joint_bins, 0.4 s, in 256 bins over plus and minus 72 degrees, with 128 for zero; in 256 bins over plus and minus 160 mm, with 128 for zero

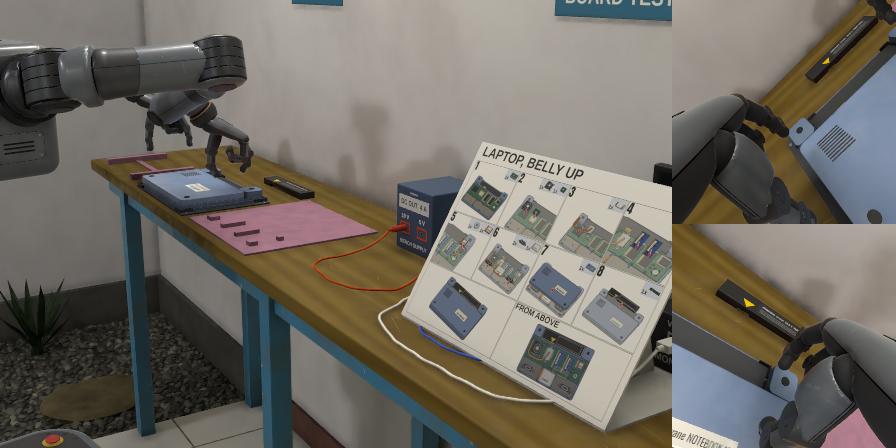R joints 86 54 -93 121 49 -82 112, 557 -61 69, 0 -1 -100, 95 -31 0, 33, tips 17 12 121, 27 79 118, 6 43 72, -13 40 64. L joints 31 77 -37 130 53 -58 42, 550 200 100, 7 -2 -100, -93 37 -7, 55, tips 17 2 124, 28 -95 125, 6 -44 74, -13 -40 66. Torso joints 567. Base. Camera -519 -1682 490, 63 73 -27, 76 -65 0

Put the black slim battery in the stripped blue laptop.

129 121 129 107 132 136 117 75 128 131 123 128 126 126 128 129 128 128 128 129 124 140 136 119 164 150 85 152 128 128 128 128 128 128 128 128 128 128 128 128 126 128 128 128
